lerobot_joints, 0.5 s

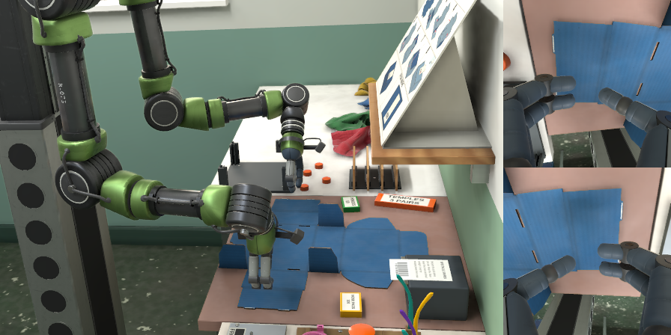R joints 15 -7 101 49 -102 84, 407 -204 50, 1 15 -99, -4 -99 -15, 24, tips 0 -21 129, 12 20 131, -12 20 131. L joints 17 -3 96 48 -106 80, 423 219 50, 0 -15 -99, -3 -99 15, 25, tips 0 21 130, 12 -20 130, -12 -20 131. Torso joints 714. Base. Camera 599 -1331 776, -17 91 -39, 99 15 -7
{"right_j1.pos": 15.2, "right_j2.pos": -7.4, "right_j3.pos": 100.6, "right_j4.pos": 48.6, "right_j5.pos": -101.7, "right_j6.pos": 83.6, "right_grip.pos": 19, "right_thumb_x.pos": 0.0, "right_thumb_y.pos": -21.3, "right_thumb_z.pos": 129.3, "right_index_x.pos": 11.5, "right_index_y.pos": 19.5, "right_index_z.pos": 130.7, "right_middle_x.pos": -11.5, "right_middle_y.pos": 20.4, "right_middle_z.pos": 130.5, "left_j1.pos": 16.6, "left_j2.pos": -3.3, "left_j3.pos": 96.4, "left_j4.pos": 48.0, "left_j5.pos": -105.9, "left_j6.pos": 79.8, "left_grip.pos": 20, "left_thumb_x.pos": 0.0, "left_thumb_y.pos": 21.4, "left_thumb_z.pos": 129.9, "left_index_x.pos": 11.5, "left_index_y.pos": -20.4, "left_index_z.pos": 130.5, "left_middle_x.pos": -11.5, "left_middle_y.pos": -20.2, "left_middle_z.pos": 130.6, "t1.pos": 713.8, "forward.pos": 0.0, "left.pos": 0.0, "turn_left.pos": 0.0}

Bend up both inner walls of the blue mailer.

{"right_j1.pos": 18.0, "right_j2.pos": -4.0, "right_j3.pos": 89.6, "right_j4.pos": 44.5, "right_j5.pos": -98.2, "right_j6.pos": 75.7, "right_grip.pos": 19, "right_thumb_x.pos": 0.0, "right_thumb_y.pos": -21.5, "right_thumb_z.pos": 129.4, "right_index_x.pos": 11.5, "right_index_y.pos": 19.4, "right_index_z.pos": 130.8, "right_middle_x.pos": -11.5, "right_middle_y.pos": 20.5, "right_middle_z.pos": 130.4, "left_j1.pos": 18.8, "left_j2.pos": 0.6, "left_j3.pos": 84.6, "left_j4.pos": 43.4, "left_j5.pos": -101.5, "left_j6.pos": 71.8, "left_grip.pos": 20, "left_thumb_x.pos": 0.0, "left_thumb_y.pos": 21.6, "left_thumb_z.pos": 130.0, "left_index_x.pos": 11.5, "left_index_y.pos": -20.5, "left_index_z.pos": 130.4, "left_middle_x.pos": -11.5, "left_middle_y.pos": -19.9, "left_middle_z.pos": 130.5, "t1.pos": 713.8, "forward.pos": 0.2, "left.pos": -0.1, "turn_left.pos": 0.0}
